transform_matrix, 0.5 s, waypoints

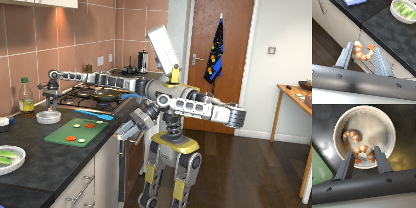R 448 -610 70, 15 5 -99, 32 -95 0, 41. L 550 175 188, 77 -31 -56, -37 -93 0, 43. Base. Camera 1203 925 618, -71 -64 -29, -68 73 6
right matrix: 0.935 0.321 0.151 0.448 0.317 -0.947 0.052 -0.610 0.160 0.000 -0.987 0.070; gripper: 0.041
left matrix: 0.521 -0.373 0.767 0.550 -0.210 -0.928 -0.309 0.175 0.827 0.000 -0.562 0.188; gripper: 0.043
base: 0.000 0.000 0.000

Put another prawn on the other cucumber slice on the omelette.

right matrix: 0.932 0.264 0.249 0.496 0.256 -0.965 0.063 -0.433 0.257 0.005 -0.966 0.133; gripper: 0.040
left gripper: 0.042
